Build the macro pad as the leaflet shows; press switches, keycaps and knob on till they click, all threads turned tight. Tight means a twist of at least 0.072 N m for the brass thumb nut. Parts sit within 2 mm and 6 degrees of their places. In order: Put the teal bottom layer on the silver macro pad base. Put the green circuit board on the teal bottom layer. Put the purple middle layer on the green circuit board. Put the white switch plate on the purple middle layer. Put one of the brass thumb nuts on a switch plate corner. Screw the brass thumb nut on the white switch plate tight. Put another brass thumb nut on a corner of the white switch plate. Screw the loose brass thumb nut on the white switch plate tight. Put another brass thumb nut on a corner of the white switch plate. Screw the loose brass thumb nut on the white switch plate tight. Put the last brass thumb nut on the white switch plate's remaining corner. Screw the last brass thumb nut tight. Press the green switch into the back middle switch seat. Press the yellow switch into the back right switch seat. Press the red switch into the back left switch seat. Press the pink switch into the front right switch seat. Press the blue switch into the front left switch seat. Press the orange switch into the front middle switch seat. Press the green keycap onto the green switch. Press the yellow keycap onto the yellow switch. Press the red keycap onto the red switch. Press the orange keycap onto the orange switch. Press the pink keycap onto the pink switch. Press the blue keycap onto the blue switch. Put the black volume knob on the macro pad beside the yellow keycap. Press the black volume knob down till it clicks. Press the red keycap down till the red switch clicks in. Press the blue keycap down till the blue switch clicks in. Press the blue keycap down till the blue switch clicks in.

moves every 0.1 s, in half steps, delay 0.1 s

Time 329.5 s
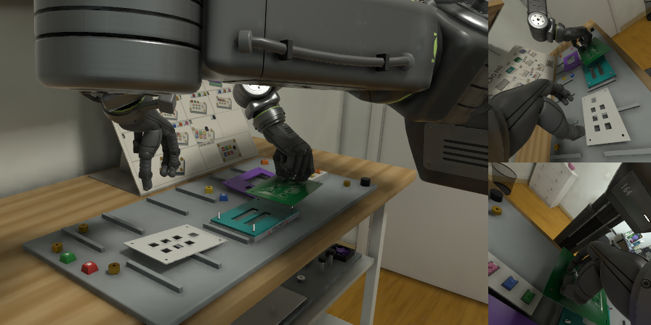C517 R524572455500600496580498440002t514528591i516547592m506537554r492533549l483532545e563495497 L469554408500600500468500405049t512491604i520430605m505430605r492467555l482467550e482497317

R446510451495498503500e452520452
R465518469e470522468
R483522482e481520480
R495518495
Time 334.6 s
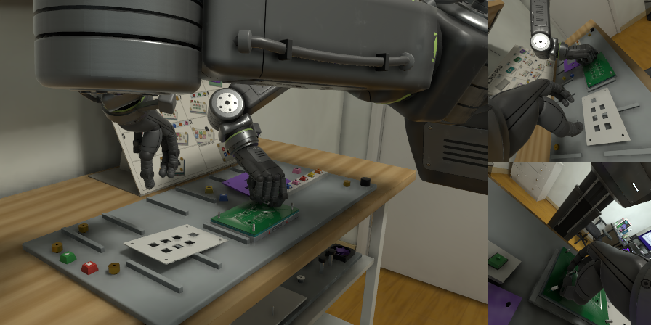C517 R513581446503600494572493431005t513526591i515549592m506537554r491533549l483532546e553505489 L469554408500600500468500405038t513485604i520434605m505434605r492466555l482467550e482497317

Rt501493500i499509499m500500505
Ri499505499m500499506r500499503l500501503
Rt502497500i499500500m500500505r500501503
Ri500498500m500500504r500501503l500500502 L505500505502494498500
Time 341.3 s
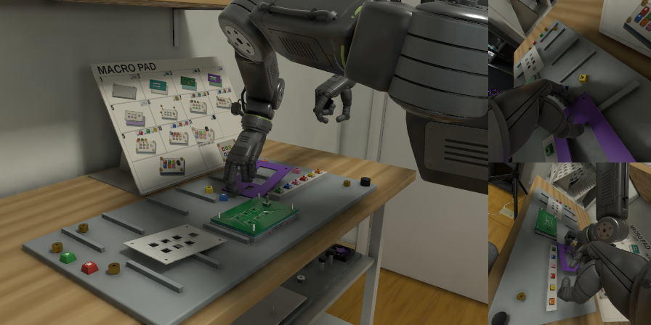C517 R550550490500600500407500463010t515523590i514556591m506536562r492534555l482533550e644500509 L502581475512598517557479580042t513488604i520433605m505434605r492466556l482467550e506497421

hold
Li499505500
hold
Li500505500
Li500505500
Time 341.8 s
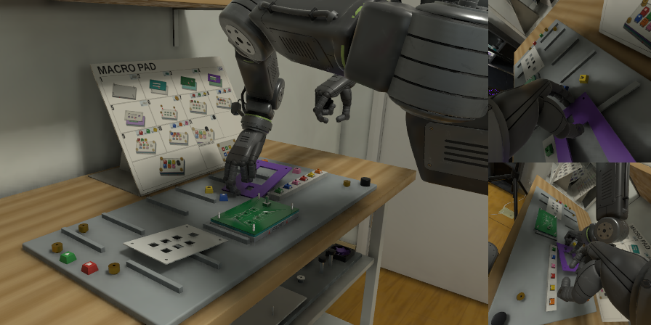C517 R550550490500600500407500463010t515523590i514556591m506536562r492534555l482533550e644500509 L501581475512598517557479580041t513488604i520436605m505434606r492466556l482467550e506496421

Li500505500
Li500505500
Li500506500
Lt500495500i500503499m500503499
L502500498500500500500t500491500i499504499m500505499r500500498l500500499
Lt501490499i499505499m500505499l500500498
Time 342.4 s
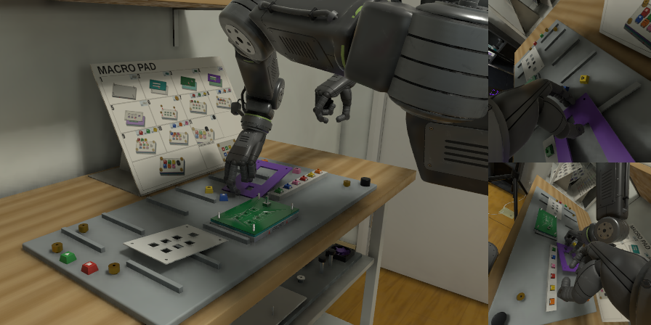C517 R550550490500600500407500463010t515523590i514556591m506536562r492534555l482533550e644500509 L501580475512598517557479580039t512488604i520438606m505435605r492466556l482467550e506496421

Lt501491499m500504499r500500497
L502502498t501490499i499507499l500500498
Lt501491499m500505499r500500498
Lt501491499i499507499m500506499r500499498l501499498
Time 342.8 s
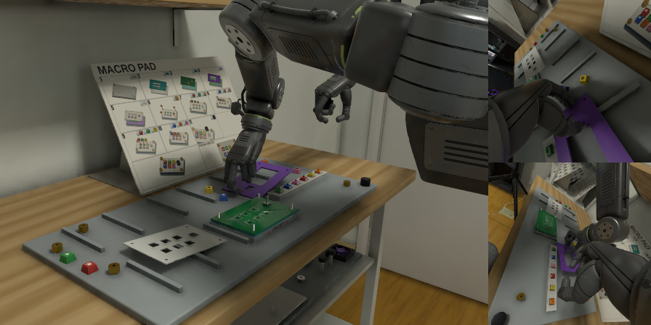C517 R549550490500600500407500463010t515523590i514556591m506536562r492534555l482533550e644500509 L501580475512598517557479580034t512484604i520438606m505436605r492466553l482467548e506496421

L502502498t501490498i499508498
Lt501488498m500507498r500499498
Lt502487497i499509498l500499499
Lt502486497i499510498m499508498r500499498l500500498
Lt502485497l501502500
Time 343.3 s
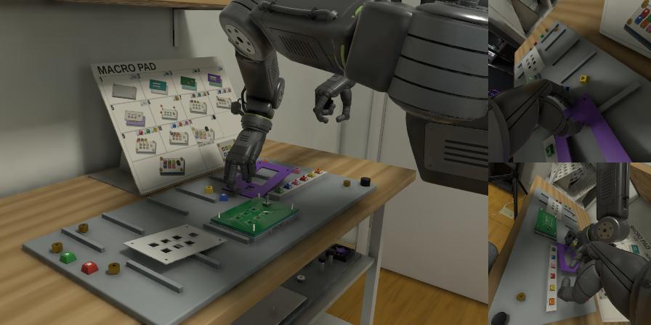C517 R550550490500600500407500463010t515523590i514556591m506536562r492534555l482533550e644500509 L501580475512598517557479580034t512484604i520438605m506436605r492465550l482466545e506496421

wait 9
L500496498
L502490498
L502476498e506482501
L503462496500502500500e508468500
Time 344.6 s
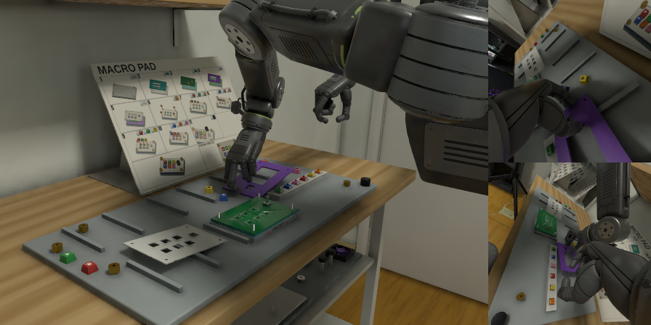C517 R550550490500600500407500463010t515523590i514556591m506536562r492534555l482533550e644500509 L502580475512598517557479580034t512484604i520439605m505437605r492465549l483468546e506496421

L502454492502512502500e500460492
L505452487501524504500e489462484
L505464483503536507500e476472477
L507478483502542509500e472486476
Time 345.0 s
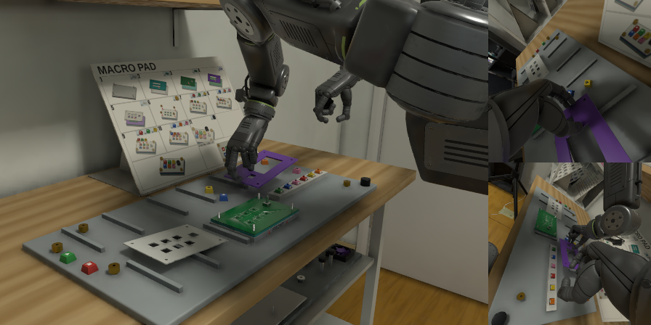C517 R550550490500600500407500463010t515523590i514556591m506536562r492534555l482533550e644500509 L502572474512598516564480574034t512484604i520439605m505437605r492465549l483468546e506490420

L507490483502546509500e470498478
L509496483502546509500e468504475
L510498482502546509500e468506475
L510498482502546509500e470506476
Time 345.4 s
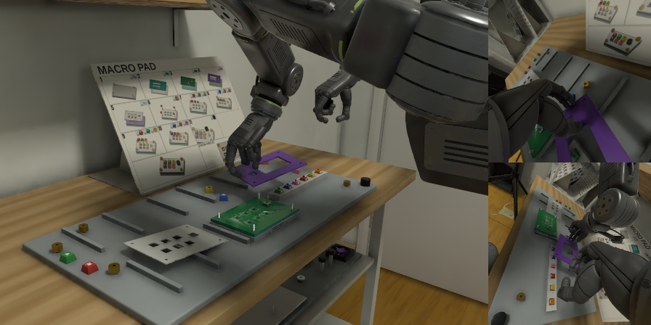C517 R550550490500600500407500463010t515523590i514556591m506536562r492534555l482533550e644500509 L503571472511598515582483554034t512484604i520439605m505437605r492465549l483468546e500487415

L510498482502546509500e470504474
L510498482503546507500e472502474
L510498482503548507500e480492478
L510498482503548507500e491476482
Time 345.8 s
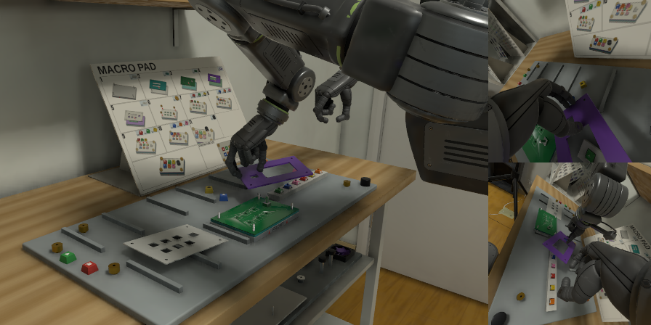C517 R550550490500600500407500463010t515523590i514556591m506536562r492534555l482533550e644500509 L505570469510599513595487529034t512484604i520439605m505437605r492465549l483468546e495488411

L508498481502548509500e497470485
L508496481502546509500
L508498481503546507500
L508498481501546506500
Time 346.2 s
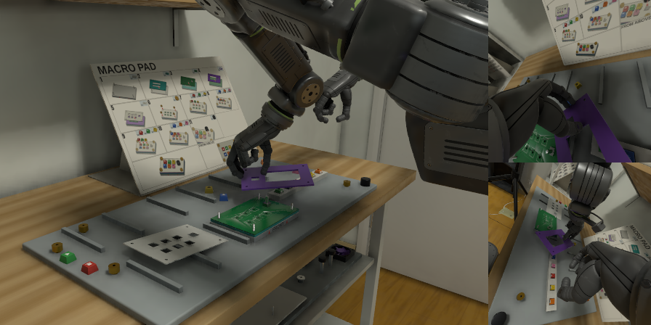C517 R550550490500600500407500463010t515523590i514556591m506536562r492534555l482533550e644500509 L506570466508599512600491501034t512484604i520439605m505437605r492465549l483468546e494483408

L508498481501548506500
L510496482501548506500
L510498482501548506500e477500471
L510498482501546506500e472510468
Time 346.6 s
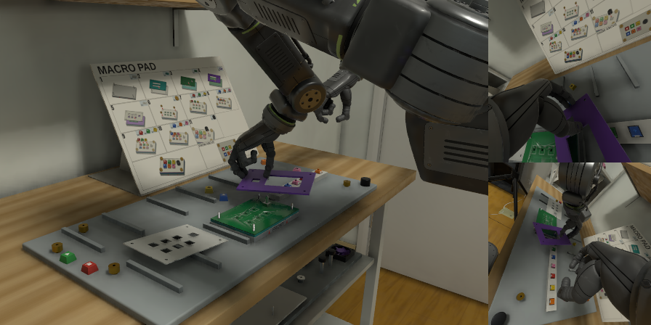C517 R549550490500600500407500463010t515523590i514556591m506536562r492534555l482533550e644500509 L508570463508599510596495473034t512484604i520439605m505437605r492465549l483468546e491481404

L508500481501546506500e461524460
L508498481501548506500e454536452
L508498481501548504500e457536451
L508498481501548504500
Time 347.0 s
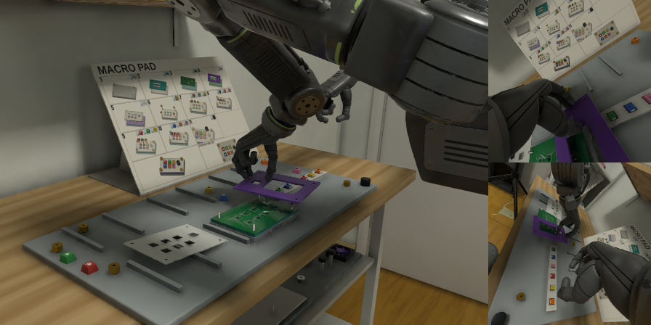C517 R550550490500600500407500463010t515523590i514556591m506536562r492534555l482533550e644500509 L509570461507599508585499447034t512484604i520439605m505437605r492465549l483468546e486484397

L510498482503546505500
L510498482501548504500
L510498482501548504500
L508498481501548506500e487488465
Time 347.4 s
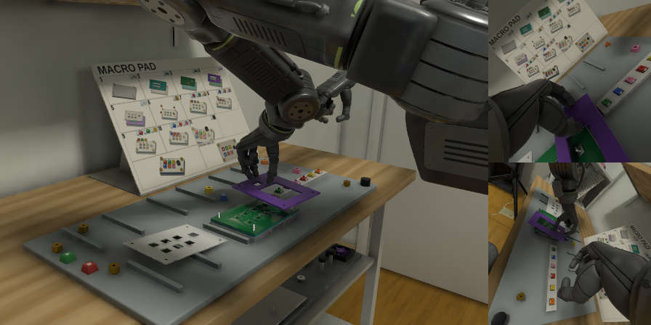C517 R550550490500600500407500463010t515523590i514556591m506536562r492534555l482533550e644500509 L510570458506600507566502425034t512484604i520439605m505437605r492465549l483468546e481486390

L508498481501546504500e492486470
L508498481499548504500
L508498481499548504500
L508498481499548504500
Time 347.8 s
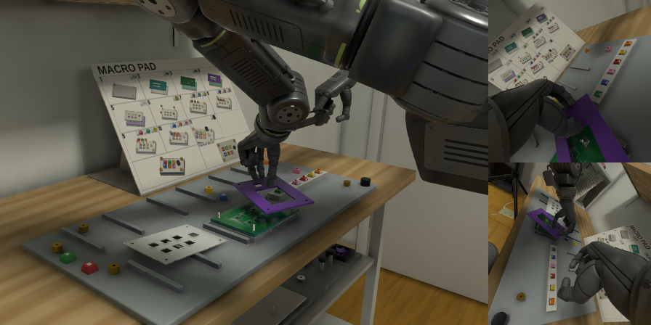C517 R550550490500600500407500463010t515523590i514556591m506536562r492534555l482533550e644500509 L512570455505600506542503409034t512484604i520440605m505437605r492465549l483468546e479484385

L510498482499546504500e490498467
L510498482499546504500e488502467
L508498481499548504500e495492475
L508498481500548502500e503478484
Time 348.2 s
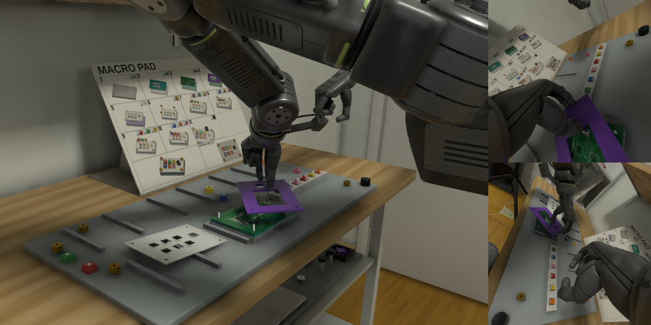C517 R550550490500600500407500463010t515523590i514556591m506536562r492534555l482533550e644500509 L513570452503600504515504401034t512484604i520440605m505437605r492465549l483468546e477483379

L508498481500548502500
L509496483500548502500
L509496483499548504500
L508498481499548504500
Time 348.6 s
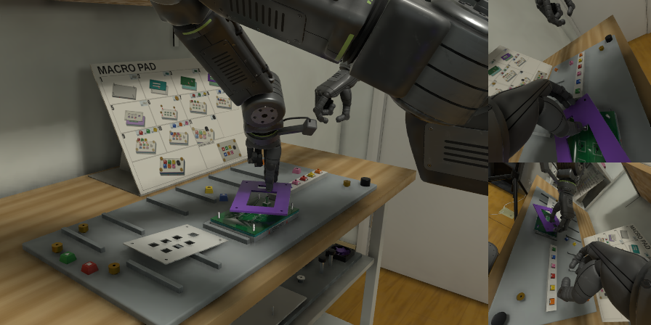C517 R550550490500600500407500463010t515523590i514556591m506536562r492534555l482533550e644500509 L515569449503600503486504401034t512484604i520440605m505437605r492465549l483468546e478479377

L508498481497546504500
L508498481498546502500
L509500483498546502500
L507502483500542502500e520478522
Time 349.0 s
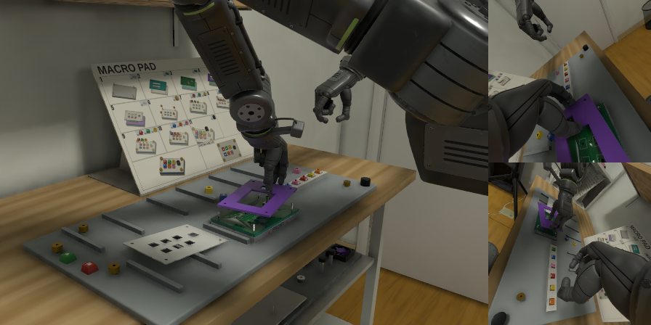C517 R550550490500600500407500463010t515523590i514556591m506536562r492534555l482533550e644500509 L516569447502600502459502409034t512484604i520440605m505437605r492465549l483468546e482472379

L507508487498532502500e509494516
L504512489498522502500e500506510
L502510492498512502500
hold
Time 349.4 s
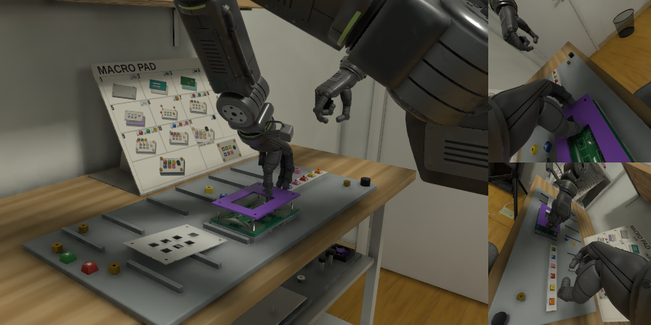C517 R550550490500600500407500463010t515523590i514556591m506536562r492534555l482533550e644500509 L517571445501600501443501418034t512484604i520440605m505437605r492465549l483468546e484470382

hold
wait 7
L500500498
L500502498500498498500
L500504498
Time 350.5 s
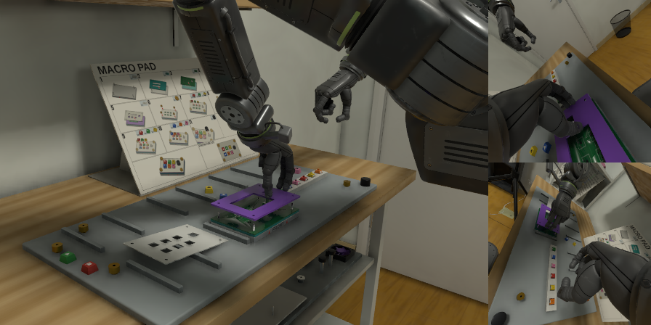C517 R550550490500600500407500463010t515523590i514556591m506536562r492534555l482533550e644500509 L517571445501600500442501419034t512484604i520440605m505437605r492465549l483468546e484470383

L498508498
L498512498
L500512498
L500512498
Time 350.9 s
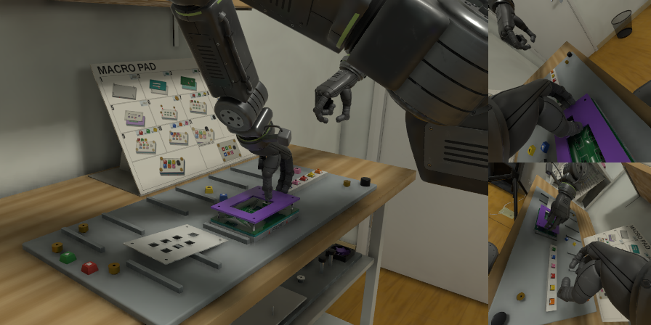C517 R550550490500600500407500463010t515523590i514556591m506536562r492534555l482533550e644500509 L517573445502600500442501418034t512484604i520440605m505437605r492465549l483468546e483472383

L500510498
L500510498
L500508498
L500508498
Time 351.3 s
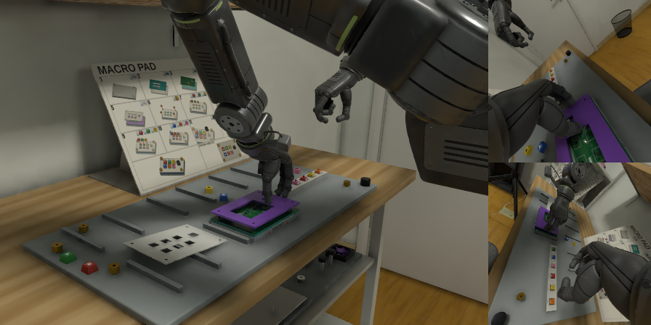C517 R550550490500600500407500463010t515523590i514556591m506536562r492534555l482533550e644500509 L517575445502600500442501418034t512484604i520440605m505437605r492465549l483468546e482474383

L500510498
L501510496
L501510496
hold
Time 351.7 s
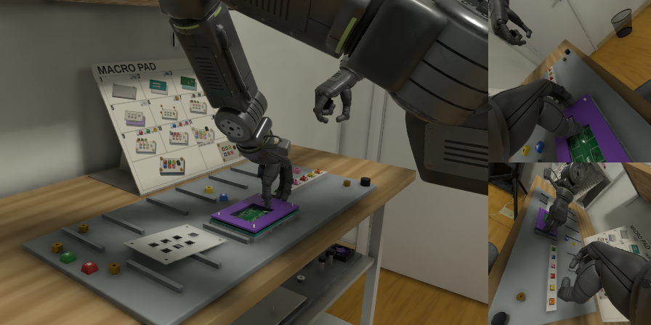C517 R550550490500600500407500463010t515523590i514556591m506536562r492534555l482533550e644500509 L517577445502600500442501418034t512484604i520440605m505437605r492465549l483468546e482476384

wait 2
Lt501491499i499505499m500504499
Lt500499500i500501500m500501500
Lt500501500i500499500m500499500
Lt500502500i500498500m500498500
Lt500503500i500497500m500497500
Lt500504500i500496500m500496500
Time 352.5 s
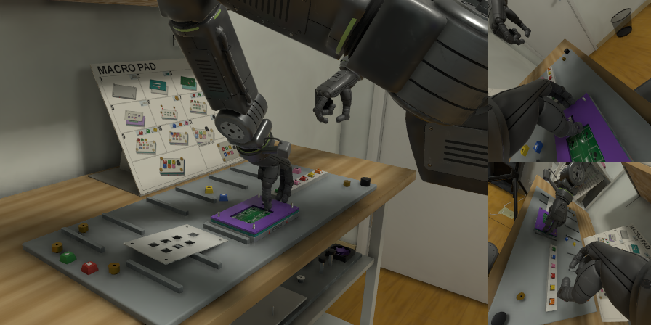C517 R550550490500600500407500463010t515523590i514556591m506536562r492534555l482533550e644500509 L517577445501600500442501418035t512485604i520439605m505436605r492465549l483468546e482476384

Lt500505500i500496500m500498500
Lt500505500i500498500
Lt500505500m500501500
hold
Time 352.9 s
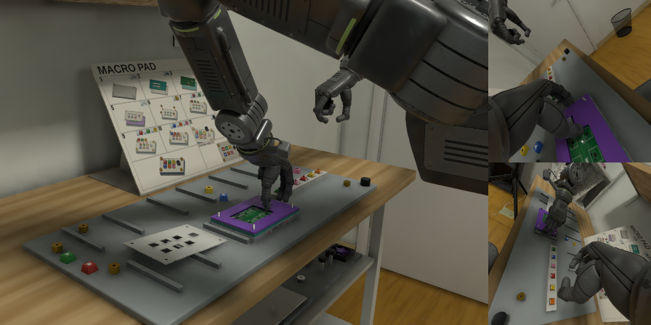C517 R550550490500600500407500463010t515523590i514556591m506536562r492534555l482533550e644500509 L517577445501600500442501418042t512488604i520435605m505433605r492465549l483468546e482476384

L500496498t500503500
L500486498t500501500
L500468498t500498500i500499500r500500501l500500501
L500446498t501497500r500502503
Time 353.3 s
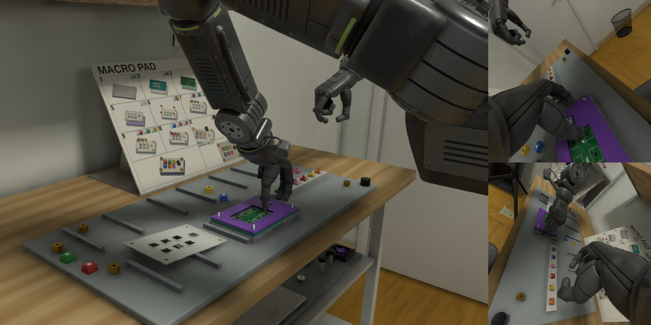C517 R549550490500600500407500463010t515523590i514556591m506536562r492534555l482533550e644500509 L517576445502600500442501418044t512491604i520435605m505434605r492465549l483468546e482476384

L500428498l499499503
L500410498t501498500r500502503
L501410496r500501502l500500502
L501422496r500500502l500500502
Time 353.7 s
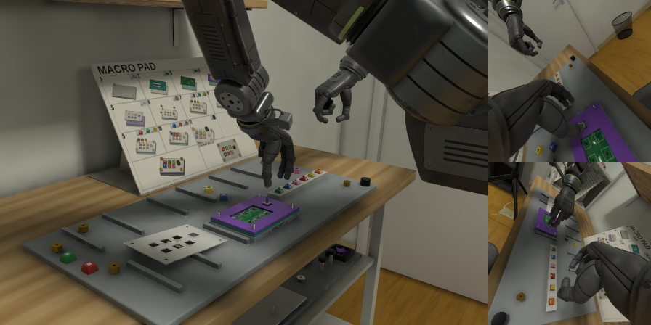C517 R550550490500600500407500463010t515523590i514556591m506536562r492534555l482533550e644500509 L517564445501600501442501418042t512488604i520434605m505434605r492467553l482467548e486466381

L500448498
L500472498
Lr500500501
hold
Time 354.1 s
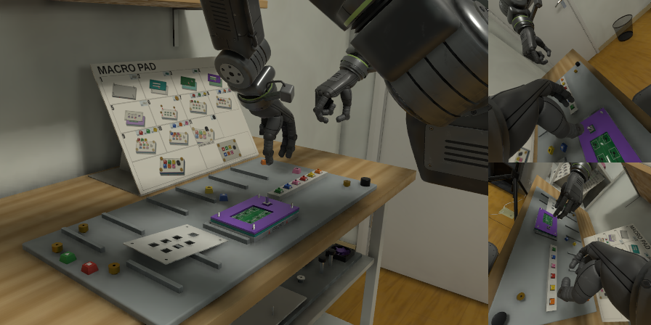C517 R550550490500600500407500463010t515523590i514556591m506536562r492534555l482533550e644500509 L517555445501600501442501418042t513488604i520434605m505434605r492467554l482467550e491458377

hold
hold
L499496504502494498500
L488490520511482496500
L468480541522460492500
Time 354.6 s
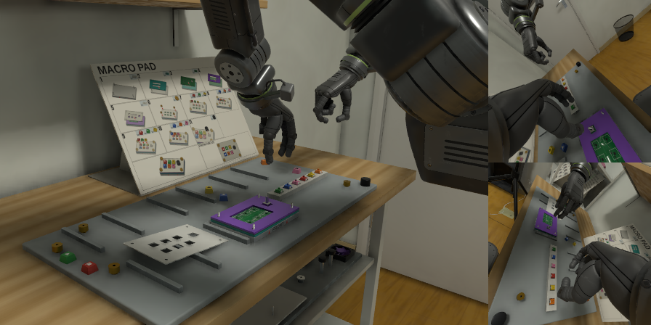C517 R550550490500600500407500463010t515523590i514556591m506536562r492534555l482533550e644500509 L517555445502600501444502417042t513488604i520434605m505434605r492467555l482467550e491457377

L437472553531434490500
L397470547533408490500e441564429
L360480517522388490500e436578410
L335502470504376489500e439592396
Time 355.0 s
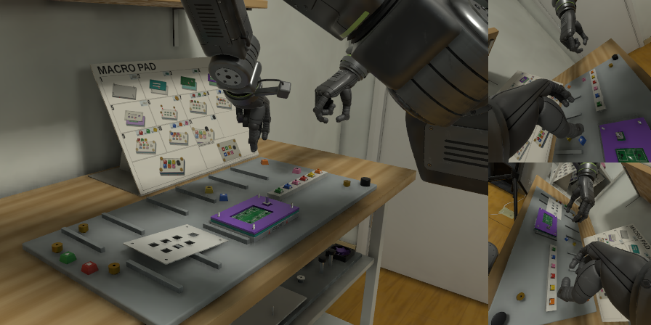C517 R550550490500600500407500463010t515523590i514556591m506536562r492534555l482533550e644500509 L505550455504598519481519404042t513488604i520434605m505434605r492467555l482467550e484463370

L333530414481374484500e450598390
L355552366461382480500e465596389
L395564339448398474500e479586398
L438560337445420471500e491570413
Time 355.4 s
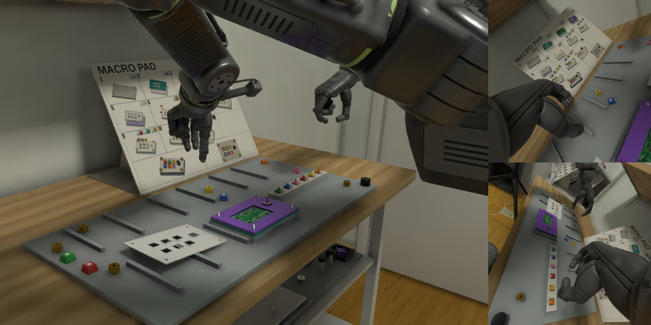C517 R549550490500600500407500463010t515523590i514556591m506536562r492534555l482533550e644500509 L478555441502600510551507414042t513488604i520434605m505434605r492467555l482467550e475479352

L472548360450442472500e499552435
L493530403463464481500e500534457
L500514447e502516482
L502504478491494496500
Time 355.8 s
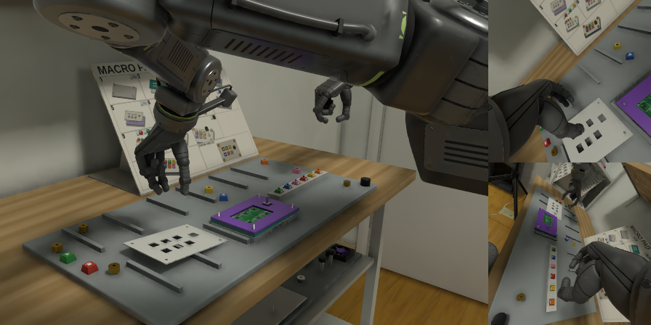C517 R549550490500600500407500463010t515523590i514556591m506536562r492534555l482533550e644500509 L473563419517598487575478437042t513488604i520434605m505434605r492467555l482467550e474489338

hold
hold
hold
L502516500t500503500i500496500m500497500e495516505
L502532500e492532509
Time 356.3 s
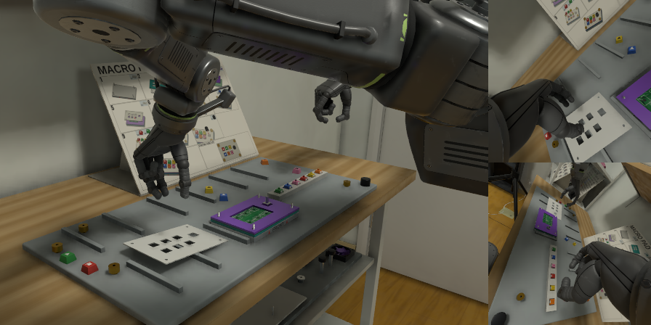C517 R549550490500600500407500463010t515523590i514556591m506536562r492534555l482533550e644500509 L473563417519597485575476439042t513488604i520434605m505434605r492467555l482467550e475490337

L502552500i500497500
L502558498
L502552498m500499500
L502540498500500500500
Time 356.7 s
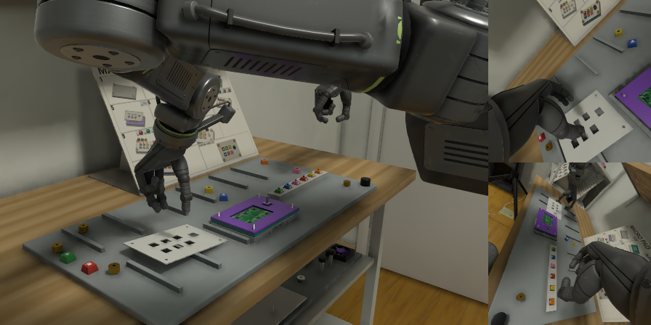C517 R549550490500600500407500463010t515523590i514556591m506536562r492534555l482533550e644500509 L473570417519597485575476439047t512490604i520431605m505431605r492467555l482467550e473495339

hold
hold
L500502498
hold
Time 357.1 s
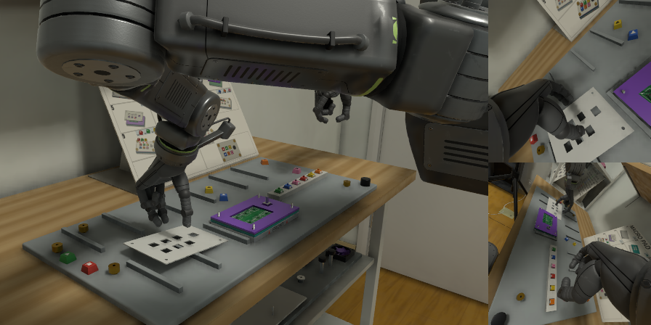C517 R549550490500600500407500463010t515523590i514556591m506536562r492534555l482533550e644500509 L473576417519597484575476439048t513491604i520431605m505430605r492467555l482467550e473498340

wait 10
L502498500
hold
hold
hold
L502514498
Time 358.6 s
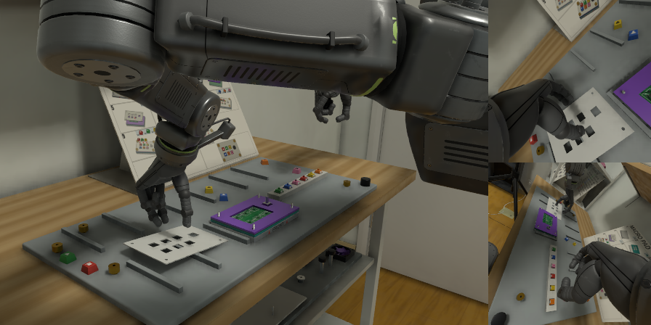C517 R549550490500600500407500463010t515523590i514556591m506536562r492534555l482533550e644500509 L473576418519597484575476439048t513491604i520431605m505430605r492467555l482467550e472498340

L502526498
L500530498
L500524498
L502514498
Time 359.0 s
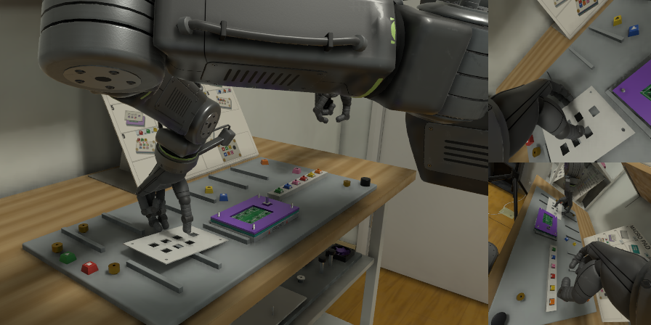C517 R549550490500600500407500463010t515523590i514556591m506536562r492534555l482533550e644500509 L473579418519597484575476439048t513491604i520431605m505430605r492467555l482467550e472499341

L502506498
hold
hold
L502504498503500505500
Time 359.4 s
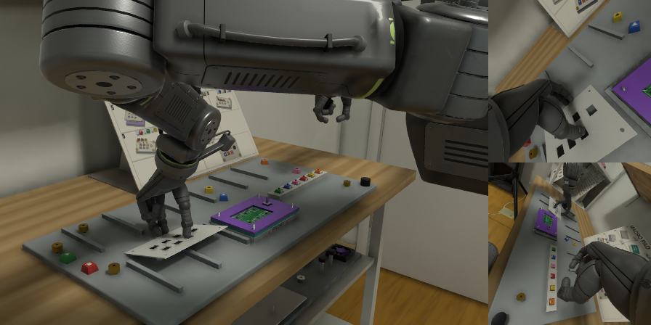C517 R550550490500600500407500463010t515523590i514556591m506536562r492534555l482533550e644500509 L473580418518597485575476439048t513491604i520431605m505430605r492467555l482467550e472500341

L503502496507500507500
L503502496507500507500
Li500499500m501500500
Li500499500
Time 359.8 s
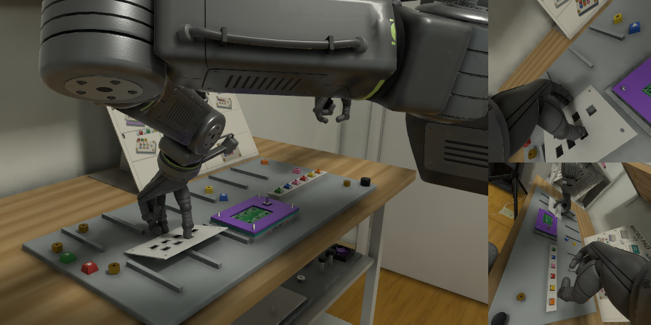C517 R549550490500600500407500463010t515523590i514556591m506536562r492534555l482533550e644500509 L473581418515598488576481438049t512492604i520431605m505430605r492467555l482467550e472501340

hold
hold
Li500505500
L502502498
Lm499500500
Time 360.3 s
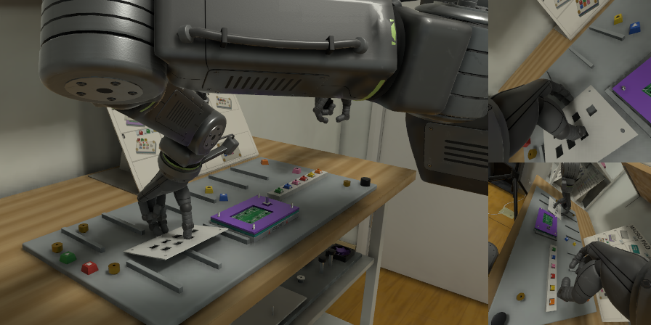C517 R549550490500600500407500463010t515523590i514556591m506536562r492534555l482533550e644500509 L473581418515598488576481438049t512492604i520431605m506430605r492467555l482467550e472501340

Li500505500
L502500498i500505500
Li500505500
Lt500495500i500502500m500502500
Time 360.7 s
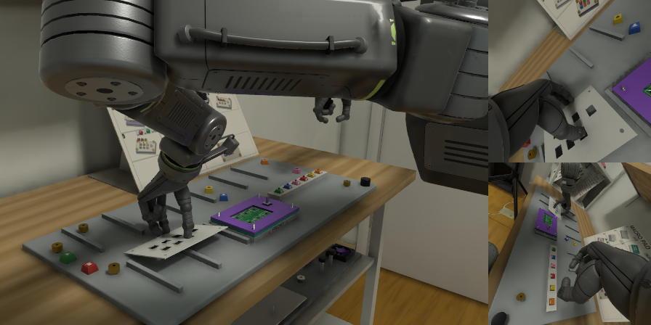C517 R549550490500600500407500463010t515523590i514556591m506536562r492534555l482533550e644500509 L473581418515598488576481438048t512492604i520434606m505430605r492467555l482467550e472501340

Lt501487499i499506499m500506499r500499499l500499499
L503502496t501485499i499507499m500507499r500500498l501500498
Lt501492500i500504500m500502500r500500497
L501502496t501495500i500504500m500502500r500500498l500500498
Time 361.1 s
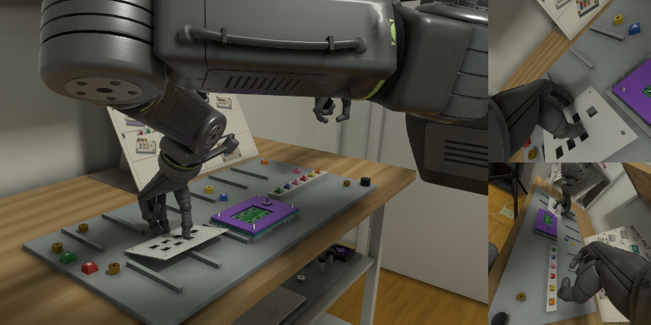C517 R549550490500600500407500463010t515523590i514556591m506536562r492534555l482533550e644500509 L473581418514598488576481438041t512487604i520435605m505433605r492466554l482467549e472501340

Lt501494499i500504499
Lt501492499i499505499m500503499r499499499l500499498
hold
Lt501490499i499506499m500504499r500499498
Lt501488498i499507499m500505499l500499498
hold
Lt501486498i499508499m500506499r500499498
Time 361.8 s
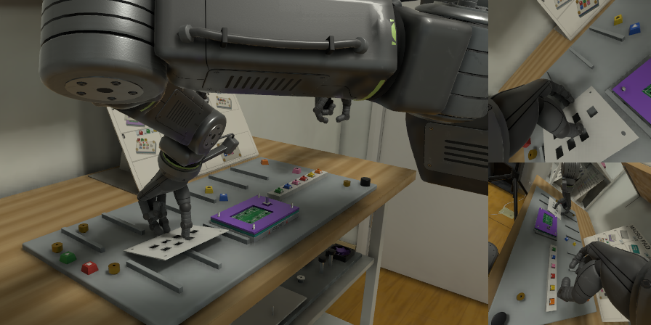C517 R549550490500600500407500463010t515523590i514556591m506536562r492534555l482533550e644500509 L473581418515598488576481438041t513487604i520435605m505433604r492465550l482466545e472501340

Lt501485498l501502500
hold
hold
Ll501501501
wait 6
L500494498
L502490498
L502476498
